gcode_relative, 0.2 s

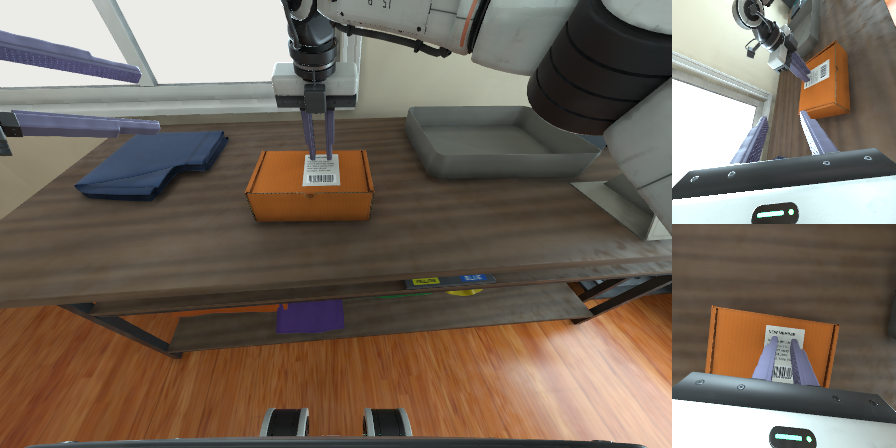R 593 32 905, 24 0 -97, 1 -100 0, 24. L 479 268 1045, 72 -58 -38, -62 -27 -74, 60. Base. Head 0 47. Camera 150 0 1153, 68 0 -73, 0 -100 0

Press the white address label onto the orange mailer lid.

T1 G91 G1 X-11.1 Y-0.8 Z-11.8
